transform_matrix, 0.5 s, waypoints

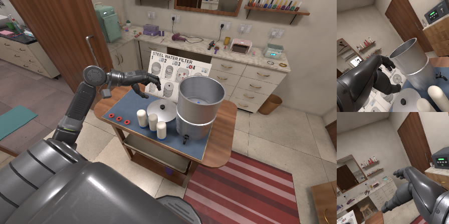R 280 -369 1373, 75 60 -29, 67 -67 32, 96, tips 15 -12 123, 21 106 124, 4 106 125, -13 107 122, -28 104 102. L 406 347 1107, 40 -36 -84, -65 54 -53, 51, tips 15 -13 125, 23 -79 125, 6 -78 125, -10 -40 67, -21 -39 60. Base. Head 30 48. Camera 58 73 1472, 58 32 -75, 50 -87 2
right matrix: 0.008 0.666 0.746 0.280 0.435 -0.674 0.597 -0.369 0.901 0.320 -0.295 1.373; gripper: 0.096; thumb: 0.015 -0.012 0.123; index: 0.021 0.106 0.124; middle: 0.004 0.106 0.125; ring: -0.013 0.107 0.122; little: -0.028 0.104 0.102
left matrix: -0.647 -0.652 0.395 0.406 -0.762 0.538 -0.361 0.347 0.023 -0.535 -0.845 1.107; gripper: 0.051; thumb: 0.015 -0.013 0.125; index: 0.023 -0.079 0.125; middle: 0.006 -0.078 0.125; ring: -0.010 -0.040 0.067; little: -0.021 -0.039 0.060
base: 0.000 0.000 0.000
head: 0.522 0.839

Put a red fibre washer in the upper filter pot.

right matrix: 0.008 0.665 0.747 0.280 0.436 -0.675 0.596 -0.369 0.900 0.321 -0.295 1.373
left matrix: -0.574 -0.708 0.412 0.376 -0.819 0.486 -0.306 0.453 0.016 -0.513 -0.859 1.048; gripper: 0.041; thumb: 0.015 -0.017 0.125; index: 0.023 -0.077 0.125; middle: 0.006 -0.076 0.125; little: -0.021 -0.039 0.058
